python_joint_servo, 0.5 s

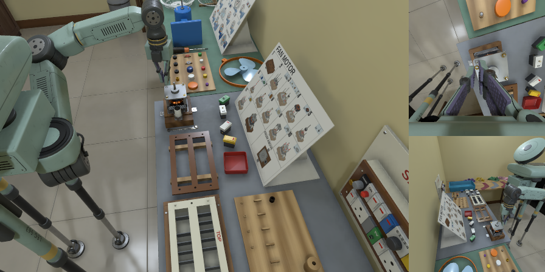R joints -107 111 74 101 67 101 -73, 511 371 160, 0 0 -100, 96 -27 0, 7. Torso joints 552. Base. Camera 571 -477 770, 6 66 -75, 99 -14 -4
arm.servo_j([-1.868, 1.930, 1.299, 1.754, 1.163, 1.756, -1.269])
arm.gripper.move(0.007)
torso.move(0.552)
base.move(0.000, 0.000, 0.000)

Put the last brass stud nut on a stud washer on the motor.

arm.servo_j([-1.867, 1.923, 1.308, 1.760, 1.169, 1.750, -1.266])
arm.gripper.move(0.005)
